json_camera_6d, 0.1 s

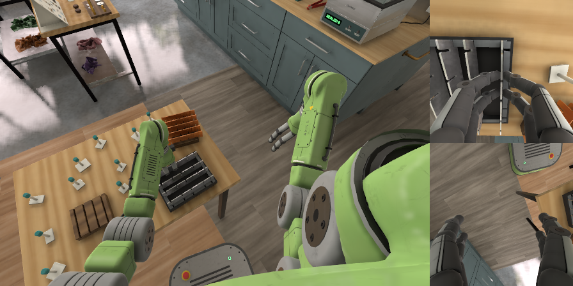R 277 -4 736, 0 54 84, -99 11 -8, 126, tips 18 -74 147, 18 74 147, -18 74 147, -18 -74 147. L -194 101 870, -1 53 85, -54 -71 44, 1, tips 19 8 146, 18 -9 146, -18 -8 147, -18 9 146. Base. Camera 1592, 0 -54 -84
{"right": {"position": [0.277, -0.004, 0.736], "rotation": [0.138, 0.836, -0.531, -0.990, 0.115, -0.077], "gripper": 0.126, "thumb": [0.018, -0.074, 0.147], "index": [0.018, 0.074, 0.147], "middle": [-0.018, 0.074, 0.147], "ring": [-0.018, -0.074, 0.147]}, "left": {"position": [-0.194, 0.101, 0.870], "rotation": [-0.839, 0.460, -0.292, -0.545, -0.713, 0.441], "gripper": 0.001, "thumb": [0.019, 0.008, 0.146], "index": [0.018, -0.009, 0.146], "middle": [-0.018, -0.008, 0.147], "ring": [-0.018, 0.009, 0.146]}, "base": [0.000, 0.000, 0.000]}

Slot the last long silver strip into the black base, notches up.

{"right": {"position": [0.277, -0.004, 0.736], "rotation": [0.138, 0.836, -0.531, -0.990, 0.115, -0.077], "gripper": 0.126, "thumb": [0.018, -0.074, 0.147], "index": [0.018, 0.074, 0.147], "middle": [-0.018, 0.074, 0.147], "ring": [-0.018, -0.074, 0.147]}, "left": {"position": [-0.195, 0.102, 0.871], "rotation": [-0.839, 0.459, -0.294, -0.545, -0.713, 0.441], "gripper": 0.005, "thumb": [0.019, 0.011, 0.146], "index": [0.018, -0.011, 0.146], "middle": [-0.018, -0.010, 0.147], "ring": [-0.018, 0.010, 0.146]}, "base": [0.000, 0.000, 0.000]}
